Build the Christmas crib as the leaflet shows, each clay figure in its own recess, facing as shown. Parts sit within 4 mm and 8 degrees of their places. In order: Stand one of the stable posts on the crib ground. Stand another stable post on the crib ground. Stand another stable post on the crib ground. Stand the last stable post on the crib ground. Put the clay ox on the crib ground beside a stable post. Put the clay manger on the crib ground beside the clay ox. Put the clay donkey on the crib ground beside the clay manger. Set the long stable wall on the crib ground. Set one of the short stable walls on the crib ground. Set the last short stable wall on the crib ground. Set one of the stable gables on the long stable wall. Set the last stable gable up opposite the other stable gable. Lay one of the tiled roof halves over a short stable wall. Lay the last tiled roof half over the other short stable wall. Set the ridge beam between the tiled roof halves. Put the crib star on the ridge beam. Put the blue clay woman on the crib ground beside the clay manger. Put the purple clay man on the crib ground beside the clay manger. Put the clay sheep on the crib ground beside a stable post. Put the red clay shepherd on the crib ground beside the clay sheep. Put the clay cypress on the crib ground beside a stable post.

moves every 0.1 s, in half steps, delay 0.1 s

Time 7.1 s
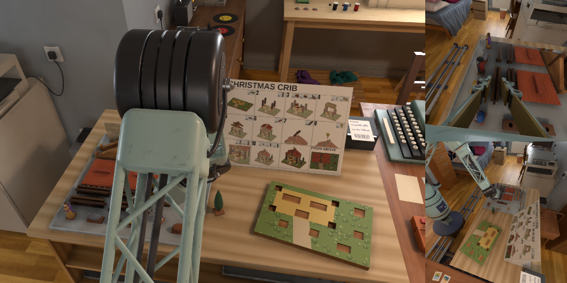C543 R434716411430570511516500599021e485559336

hold
hold
R500492500
R500484500
R500472500
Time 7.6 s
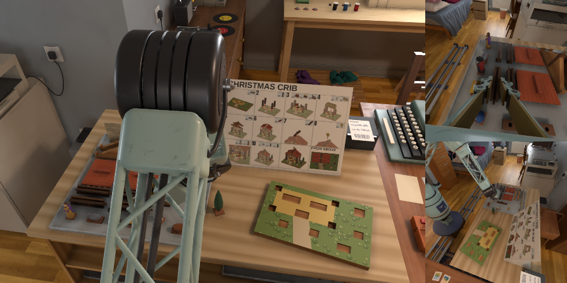C543 R434715412430570511516500599021e485558335

R500466500
R500468500
R500476500
R500488500
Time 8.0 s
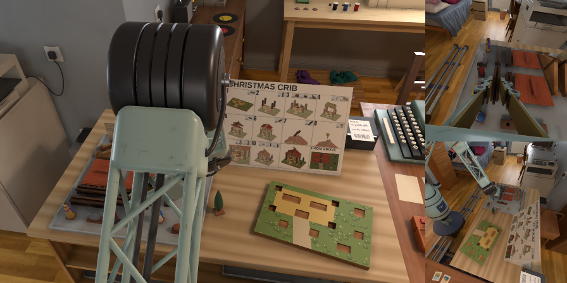C543 R435709412430571511516500599021e485554332

hold
R500500500
hold
R500498500
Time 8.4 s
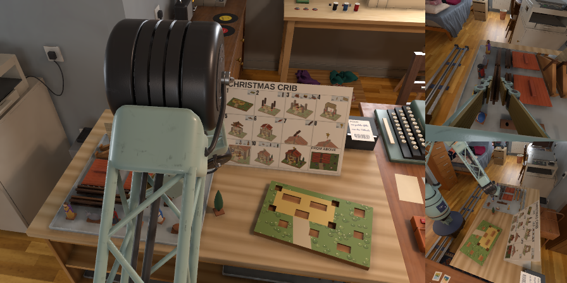C543 R434708412430570511516500599021e485554332

R500484503
R499468506500500497500
R504446512498500494500
R509428520496500491500
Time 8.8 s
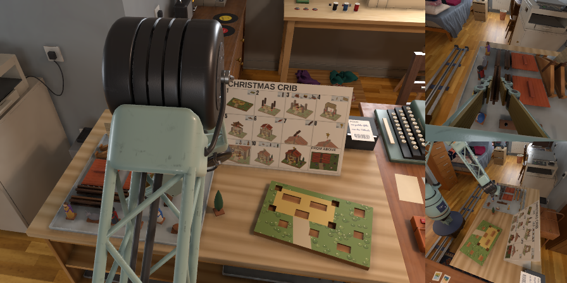C543 R434704412431571511516500599021e484550329

R525420524494500485500
R538418522494502477500
R556424517493504473500
R571432514491504470500
